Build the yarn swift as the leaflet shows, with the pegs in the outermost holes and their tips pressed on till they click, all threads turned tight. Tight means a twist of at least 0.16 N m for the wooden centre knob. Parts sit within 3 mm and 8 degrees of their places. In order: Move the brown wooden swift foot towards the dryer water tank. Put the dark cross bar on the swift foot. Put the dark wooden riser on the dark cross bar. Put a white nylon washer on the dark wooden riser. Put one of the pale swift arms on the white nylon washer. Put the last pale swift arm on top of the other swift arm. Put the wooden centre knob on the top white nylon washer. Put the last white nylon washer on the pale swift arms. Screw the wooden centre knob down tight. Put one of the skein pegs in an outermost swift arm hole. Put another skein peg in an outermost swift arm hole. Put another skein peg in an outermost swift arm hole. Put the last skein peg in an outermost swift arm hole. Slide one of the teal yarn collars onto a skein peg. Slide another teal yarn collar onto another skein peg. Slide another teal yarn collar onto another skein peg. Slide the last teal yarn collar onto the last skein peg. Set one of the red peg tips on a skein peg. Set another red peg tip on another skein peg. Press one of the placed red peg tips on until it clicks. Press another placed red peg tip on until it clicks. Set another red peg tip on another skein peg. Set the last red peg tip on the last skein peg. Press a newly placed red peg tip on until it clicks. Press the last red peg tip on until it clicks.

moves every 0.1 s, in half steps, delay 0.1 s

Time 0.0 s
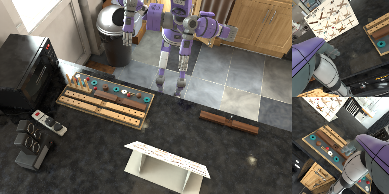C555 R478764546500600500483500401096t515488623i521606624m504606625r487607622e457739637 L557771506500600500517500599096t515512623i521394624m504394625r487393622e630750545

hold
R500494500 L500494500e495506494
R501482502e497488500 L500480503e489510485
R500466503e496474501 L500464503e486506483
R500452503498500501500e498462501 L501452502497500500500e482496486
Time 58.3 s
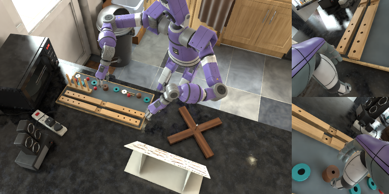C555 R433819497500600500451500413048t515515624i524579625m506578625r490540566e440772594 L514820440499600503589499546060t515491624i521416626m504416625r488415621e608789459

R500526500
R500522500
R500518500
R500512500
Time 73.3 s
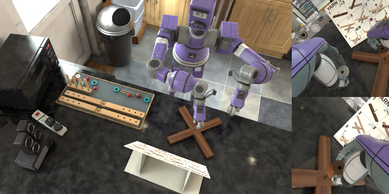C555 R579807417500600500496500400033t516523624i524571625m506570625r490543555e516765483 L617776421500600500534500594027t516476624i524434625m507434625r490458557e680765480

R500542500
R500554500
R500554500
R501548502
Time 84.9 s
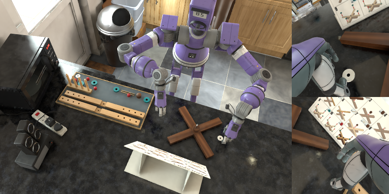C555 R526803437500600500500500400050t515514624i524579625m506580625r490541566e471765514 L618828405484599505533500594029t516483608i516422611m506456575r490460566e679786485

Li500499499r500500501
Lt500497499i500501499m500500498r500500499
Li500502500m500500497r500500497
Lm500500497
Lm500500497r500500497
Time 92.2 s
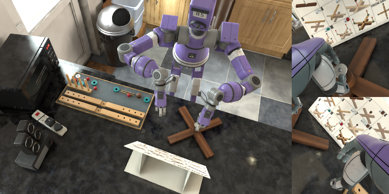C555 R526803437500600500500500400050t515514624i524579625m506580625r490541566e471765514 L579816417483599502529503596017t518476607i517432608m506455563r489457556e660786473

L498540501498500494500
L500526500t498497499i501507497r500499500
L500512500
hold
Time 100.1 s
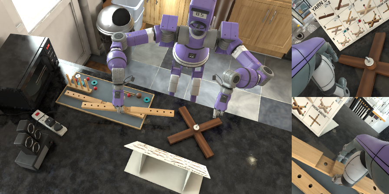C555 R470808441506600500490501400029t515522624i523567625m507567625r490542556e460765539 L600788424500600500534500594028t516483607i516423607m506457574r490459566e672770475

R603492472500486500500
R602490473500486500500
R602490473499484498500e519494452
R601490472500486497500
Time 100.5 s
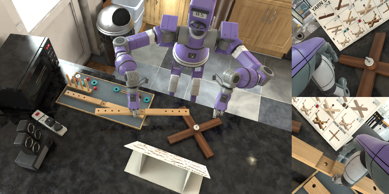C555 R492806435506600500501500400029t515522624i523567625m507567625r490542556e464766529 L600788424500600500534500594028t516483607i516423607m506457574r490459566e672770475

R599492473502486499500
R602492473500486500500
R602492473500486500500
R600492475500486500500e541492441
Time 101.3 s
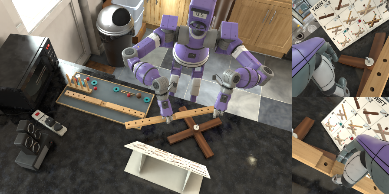C555 R537802423506600502523500403029t515522624i523567625m507567625r490542556e481764503 L600788424500600500534500594028t516483607i516423607m506457574r490459566e672770475

R599490473500486500500e567494446
R599492473499488498500e568494454
R592500478499488498500
R575508481497490500500t506540483r500501500 L500498500
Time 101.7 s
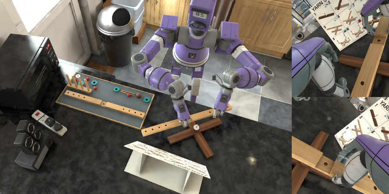C555 R559801417505600503533501406029t515522624i523567625m507567625r490542556e495763491 L600788424500600500534500594028t516483607i516423607m506457574r490459566e672770475

R552522487498492501500
R527522493
R509520499
hold
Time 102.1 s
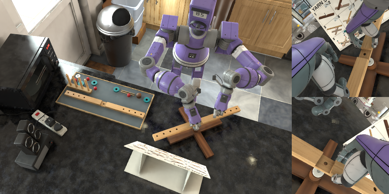C555 R571805414504600502539500408029t516523624i523567625m507567625r490543556e505765487 L600788424500600500534500594028t516483607i516423607m506457574r490459566e672770475

R500502500
hold
hold
R500498500502500499500
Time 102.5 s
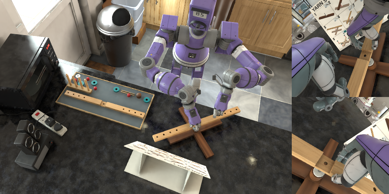C555 R571807414505600502538500408029t516523624i523567625m507567625r490543556e505766487 L600788424500600500534500594028t516483607i516423607m506457574r490459566e672769475

R498502501502498496500
R497506500501496494500t503540483i498480493
R497508500502496496500
R499506498
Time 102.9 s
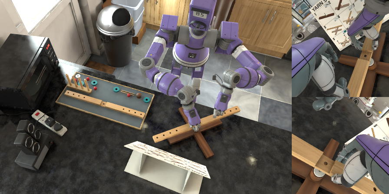C555 R571807414507600503540500408029t516523624i524567625m507567625r490543556e504767487 L600788424500600500534500594028t516483607i516423607m506457574r490459566e672770475

R502506499
R502508499
R500508500
R500506500
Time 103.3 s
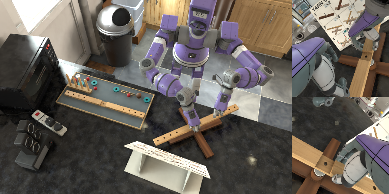C555 R571809413507600504541501409029t515523624i524567625m507567625r490543556e505768487 L600788424500600500534500594028t516483607i516423607m506457574r490459566e672770475

hold
hold
hold
R500520503500504500500
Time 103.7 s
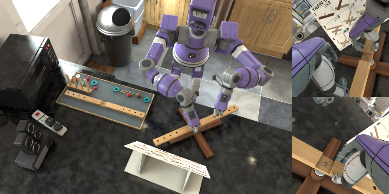C555 R571810413507600504541500409029t515523624i524567625m507567625r490543556e505769487 L600788424500600500534500594028t516483607i516423607m506457574r490459566e672770475

R500538503499508498500
R500536500
R500518500
R501508502e499498498
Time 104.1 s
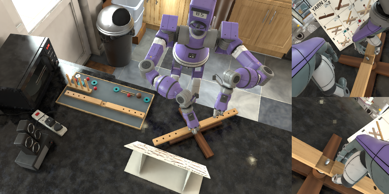C555 R571816414508600503537500407029t515523624i524567625m507567625r490543556e504772487 L600788424500600500534500594028t516483607i516423607m506457574r490459566e672770475

Rt506540484
R500500500
hold
hold
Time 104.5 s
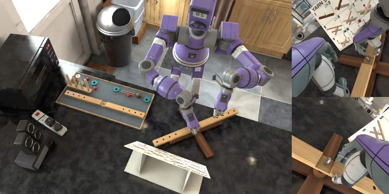C555 R571817414508600503537500407029t515523624i524567625m507567625r490543556e504772487 L600788424500600500534500594028t516483607i516423607m506457574r490459566e672770475

R500502500t503531490i498485496m499484494
Rt501511498i499495499m499494498
Rt500499500i500501500m500501500
Rt500499500i500501500m500501500
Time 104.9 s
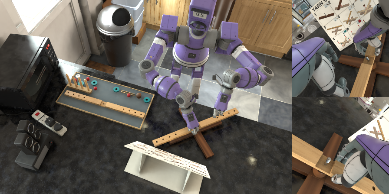C555 R571817414508600503537500407030t515522624i524567625m507567625r490543556e504772487 L600788424500600500534500594028t516483607i516423607m506457574r490459566e672770475

Rt500499500i500502500m500502500
Rt500499500i500502500m500502500
Rt500495500i500506500m500505500r500499502
Rt500491499i500511500m500510500r500499505
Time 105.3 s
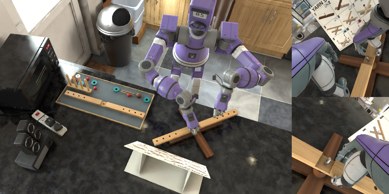C555 R571818414508600503537500407035t515519625i524570625m507570625r490543556e504772487 L600788424500600500534500594028t516483607i516423607m506457574r490459566e672770475

Rt500494500i500508500r500497506
Rt500498500i499504500r500498507
Rr500499505
Rr500500504
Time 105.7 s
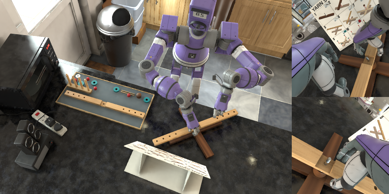C555 R571818414508600503537500407052t515513624i524579625m507579625r490540562e504772487 L600788424500600500534500594028t516483607i516423607m506457574r490459566e672770475

Rt500501500
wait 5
R500498500
hold
hold
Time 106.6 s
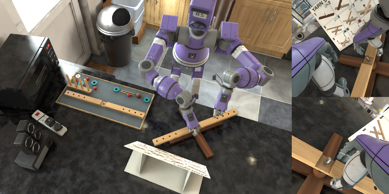C555 R571818414508600503537500407050t515514624i523579626m507580625r490540566e504772487 L600788424500600500534500594028t516483607i516423607m506457574r490459566e672770475

R500492500
R500480500
R496462501500502500500
R486450505t500501500m500499500
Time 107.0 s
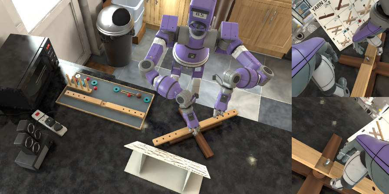C555 R571815414508600503537500407050t515514624i523579626m507580625r490540566e504771487 L600788424500600500534500594028t516483607i516423607m506457574r490459566e672770475

R465456513500506500500t500506500i500497500m499497500r500500499
R442474522500510503500t500501500i500499500m500499500r500500501
R421492530501512502500r500500501e436490538
R409506534501514502500i500501500r500500501e429496549
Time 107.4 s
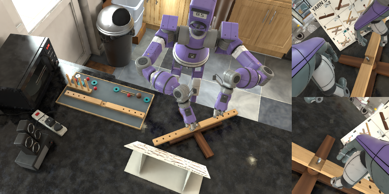C555 R564807416507600502533499406045t515517624i523577626m506578625r490540566e498767490 L600788424500600500534500594028t516483607i516423607m506457574r490459566e672770475

R403512536501514502500e428502554
R404516537501514502500
R404512537501514502500
R405510536501514502500
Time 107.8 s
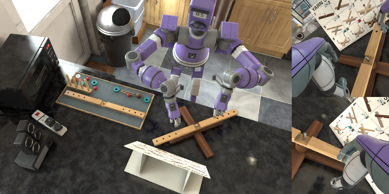C555 R543809424507600501522500403048t515515624i523578626m507579625r490540567e482767502 L600788424500600500534500594028t516483607i516423607m506457574r490459566e672770475

R403514536502516503500
R403514536502516503500e454496566
R403512536501514502500e458494568
R403512536501514502500e462498570
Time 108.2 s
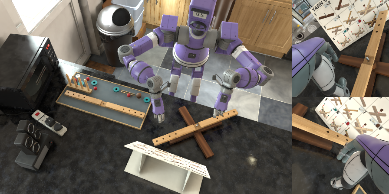C555 R521811432505600501511501401048t515515624i523578626m507579625r490540567e470768516 L600788424500600500534500594028t516483607i516423607m506457574r490459566e672770475

R404514537501516502500e468500568
R405512536500516503500e474498563
R403512536500514503500e476496566
R401514537501514502500
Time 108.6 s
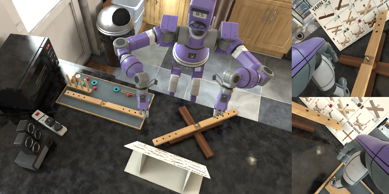C555 R500814440504600500499500400048t515515624i523578626m507579625r490540567e463767531 L600788424500600500534500594028t516483607i516423607m506457574r490459566e672770475

R404514537501516502500
R403512536500516503500
R404512535500514503500
R404512535501514502500
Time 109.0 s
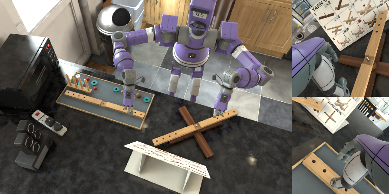C555 R478817448503600500488500401048t515515624i523578626m507579625r490540567e459767545 L600788424500600500534500594028t516483607i516423607m506457574r490459566e672770475

R404512537501516502500
R401512537500516503500
R405514536500514503500
R415512532501514502500
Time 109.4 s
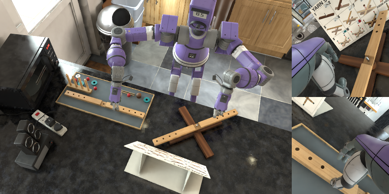C555 R456820456502600500476500403048t515515624i523578626m507579625r490540567e458766555 L600788424500600500534500594028t516483607i516423607m506457574r490459566e672770475

R438508523501510502500
R461504514501506502500
R479502508
hold
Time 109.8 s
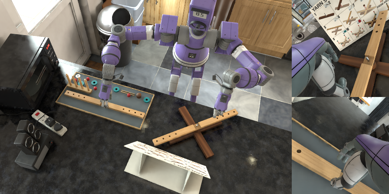C555 R442822462501600500469501405048t515515624i523578626m507579625r490540567e458766558 L600788424500600500534500594028t516483607i516423607m506457574r490459566e672770475

hold
hold
R500522500498502501500
R500540500
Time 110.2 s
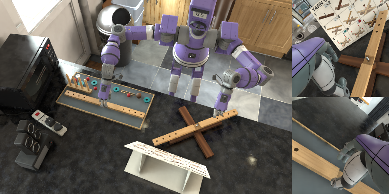C555 R441822462500600500469500405048t515515624i523578626m507579625r490540567e458765558 L600788424500600500534500594028t516483607i516423607m506457574r490459566e672770475

R500542500
R498532501
R500518500
hold
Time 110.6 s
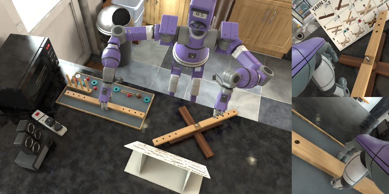C555 R441830462500600500468500405048t515515624i523578626m507579625r490540567e458767558 L600788424500600500534500594028t516483607i516423607m506457574r490459566e672770475

hold
Rt500503500i500497500m500497500
Rt500505500i500495500m500495500
Rt500505500i500495500m500495500
Rt500505500i500495500m500495500
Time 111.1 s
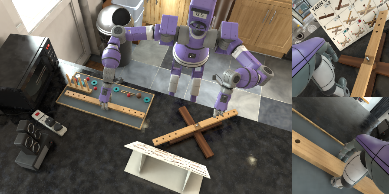C555 R441831462500600500468500405042t515518624i523575626m507575625r490540567e458767558 L600788424500600500534500594028t516483607i516423607m506457574r490459566e672770475

Rt500504500i500495500m500495500
Rt500504500i500495500m500495500
Rt500504500i500499500m500494500
Rt500507499i500496499m499496499r500500499
Rt502522494i499489497m499490496r500500497
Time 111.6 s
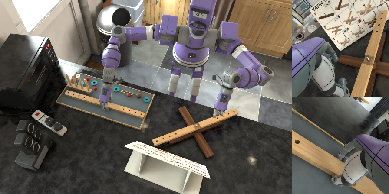C555 R441830462500600500468500405033t515522625i524570626m507570626r490540567e458767558 L600788424500600500534500594028t516483607i516423607m506457574r490459566e672770475

Rt504536486i498481494m499483492
Rt504539483i498480493m499481491r500500497
Rt504539483i497478493m499480491r500500497
Rm499480492r500500497
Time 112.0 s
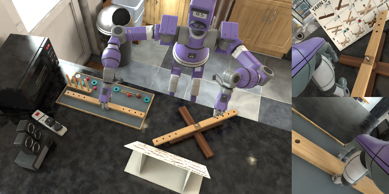C555 R441831462500600500468500405030t515524624i524569625m506569625r490540563e458767558 L600788424500600500534500594028t516483607i516423607m506457574r490459566e672770475

Rr500500497
Rr500500497
R500498500
R500484500r500501497
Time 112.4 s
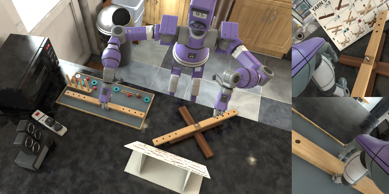C555 R441831462500600500468500405029t515525624i523569625m506569625r490540559e458767558 L600788424500600500534500594028t516483607i516423607m506457574r490459566e672770475

R500468500
R500448500501500504500
R500436500503500508500r500501499
R502428499503500508500
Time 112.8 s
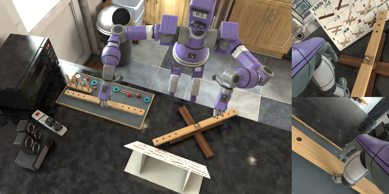C555 R441822462498600500468500405029t515525624i523569625m506569626r490541557e458766559 L600788424500600500534500594028t516483607i516423607m506457574r490459566e672770475

R503436500503500508500
R500462500
R500486500
R500498500
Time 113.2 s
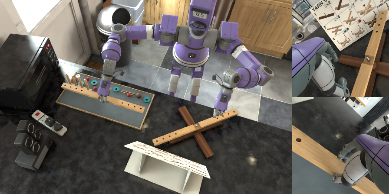C555 R441812462494600502468500405029t515525624i523569625m506569626r490542556e458764559 L600788424500600500534500594028t516483607i516423607m506457574r490459566e672770475

R500500500501500502500
hold
hold
hold
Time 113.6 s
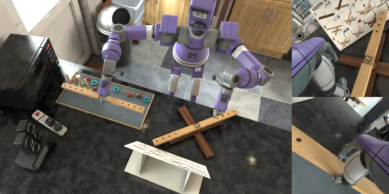C555 R441812462494600502468500405029t515525624i523569625m506569626r490542556e458764559 L600788424500600500534500594028t516483607i516423607m506457574r490459566e672770475

Lt501502503i499497506m500500504r500501501
Lt502509512i500488515m499497521r500502513
Lt501519516i502478516m498475542r499492537
Lt498525512i504476509m498451544r497456553
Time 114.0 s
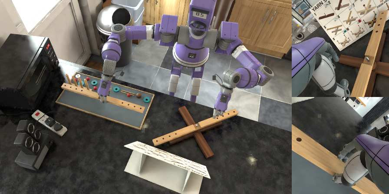C555 R441812462494600502468500405029t515525624i523569625m506569626r490542556e458764559 L600788424500600500534500594037t517488615i515415619m505457587r490462574e672770475

Lt499519505i505485503m499442529r498439542
Lt500511500m500465511r499448518
Lt499505499i502499500m500481500r500473501
Lm500493499r500486498
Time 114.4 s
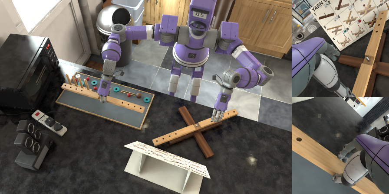C555 R441812462494600502468500405029t515525624i523569625m506569626r490542556e458764559 L600788424500600500534500594096t516511623i521395624m504400626r488403623e672770475

Lt499501500
hold
Lm500499500
hold
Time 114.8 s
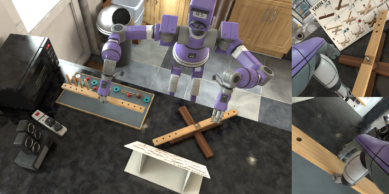C555 R441812462494600502468500405029t515525624i523569625m506569626r490542556e458764559 L600788424500600500534500594096t515512623i521395624m504394625r488393622e672770475

R500496500 Lt500497501i500507501m500503500r500503500
R500490500 L496496501504498505500t500492501i500513501m500509500r500509500
R502478499 L490494503505496511500t500489501i500515501m500512500r500512500
R504456499 L479490505508494519500t500488500i500513500m500512500r500511500
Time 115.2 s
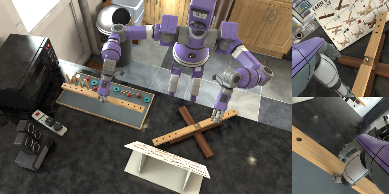C555 R441811462494600502468500405029t515525624i523569625m506569626r490542556e458764559 L599788424497600501533500594090t515507624i521405625m504400625r488399622e672770475

R508436497499500496500 L473486507510494525500t500488500i500512500m500512500r500511500
R520422493497500490500 L469484508512494531500t500488500i500505500m500512500r500511500
R532416489498500484500t504538484m499479490r500501499e498484480 L466486507513492532500t500493500i500504500m500505500r500510500
R544414486498502477500 L466484507513492532500t500495500i500502500m500505500r500504500
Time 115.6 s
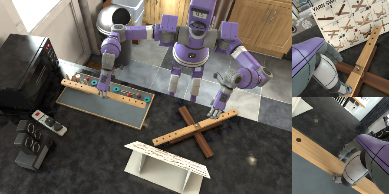C555 R444796461499600501468501405029t515525624i523569625m506569626r490542556e458763557 L592785426477597509529498596061t515492624i521417625m504415625r488413622e671771475

R550414484497502472500 L466486507512492531500t500499500m500501500r500503500
R556416482498502470500 L466486507513492532500t500494500i500504500m500503500
R553420481496502471500 L466486507513492532500t500499500i500501500m500501500
R553418481496502471500 L464484509513492532500t500495500i500503500m500502500
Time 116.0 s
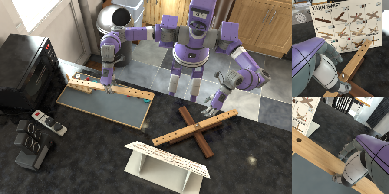C555 R456778457521598499467506406029t515525624i523569625m505569625r490543555e458760550 L583781428454587516524494597054t515488624i521420625m504417625r488417622e670775475

R554418483496502471500 L465486510513492532500t500501500i500498500m500501500
R556416482495502469500e507474463 L464486509513492532500
R554420483496502471500e510472466 L466488507514492529500i500498500
R553420484496502471500 L465488510515492531500
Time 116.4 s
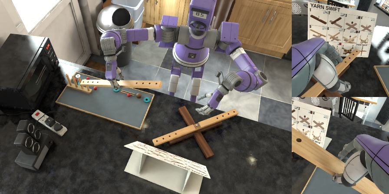C555 R469759453542590495467510406029t515525624i523569625m505569625r490543555e460755542 L575777430434572521520490597054t515487624i521419625m504419625r488418622e668780475

R556420482496502471500 L464486511513492532500
R555424480496502471500 L464486509513492532500
R556432482495502469500 L464488509513490532500e492526503
R559456482495502469500 L463488510513490532500
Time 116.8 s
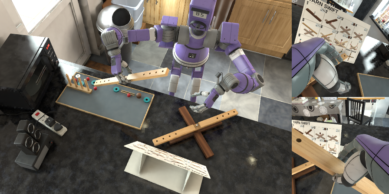C555 R482742449562578492469515406029t515525624i523569625m505569625r490543555e463750534 L566773432417551523517483597054t515488624i521419625m504419625r488418622e666786475

R560482481497502468500e500508497 L464488511513492532500
R562504480495502466500e494516509 L463488510513492532500
R562522480494502465500t503538484 L461490511512492531500
R565530480496502464500 L463490510512492531500
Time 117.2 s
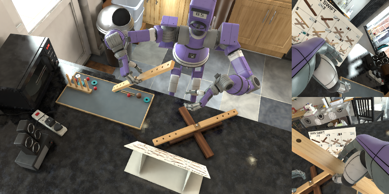C555 R497739445579560489472519406029t515525624i523569625m505569625r490543555e463751532 L557770434406527521515477596054t515488624i521419625m504419625r488418622e663793476

R565528480496502464500 L467488509511492529500
R566530479494502465500 L474492509508494521500
R566530479494502465500 L484494505505496514500
R566530479496502464500 L493498500503498508500
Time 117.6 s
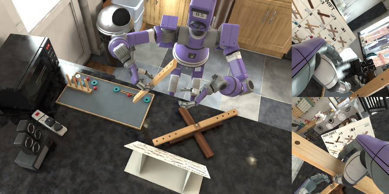C555 R512744440592536486477523405029t513524624i523569625m505569625r490543555e462759534 L550767436402508518515473595054t515488624i521419625m504419625r488418622e657800478

R566532479496504464500
R565530480495504466500 L500500500
R559524482495502469500
R547520486497500475500e505518489
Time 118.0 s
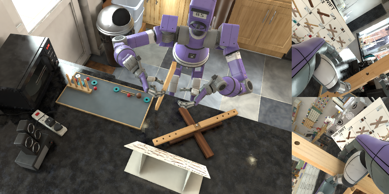C555 R527749435598511483481525405029t512524624i523568625m505569625r490543555e462766534 L550767436402506517515473595054t515488624i521419625m504419625r488418622e656802478

R530514491498502484500t507539484
R512506496
R506504501
R501500502500500500500
